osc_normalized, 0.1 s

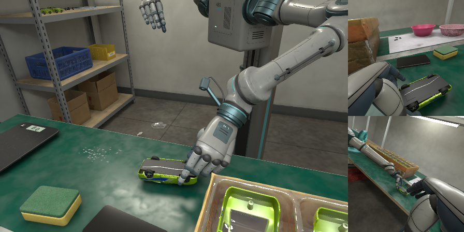R 436 74 281, -16 37 -92, 40 87 28, 93, tips 15 -10 122, 21 103 119, 4 105 123, -13 105 119, -28 101 98. L 573 535 45, 41 -33 -85, -64 -77 -1, 46, tips 15 -3 122, 15 -91 122, 7 -36 86, -9 -31 78, -19 -32 70. Camera 751 894 392, -34 -81 -48, -91 40 -3

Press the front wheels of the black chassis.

[0.000, 0.000, 0.000, 0.000, 0.000, 0.000, -1.00, 0.000, 0.000, 0.000, 0.000, 0.000, 0.000, 0.000, 0.000, 0.000, 0.000, 0.000, 0.000, 0.000, 0.000, 0.000, 0.000, 0.000, 0.014, 0.000, 0.000, 0.000, 0.02, 0.000, 0.000, 0.000, 0.000, 0.000, 0.000, 0.000, 0.000, 0.000, 0.000, 0.000, 0.000, 0.000, 0.000, 0.000]
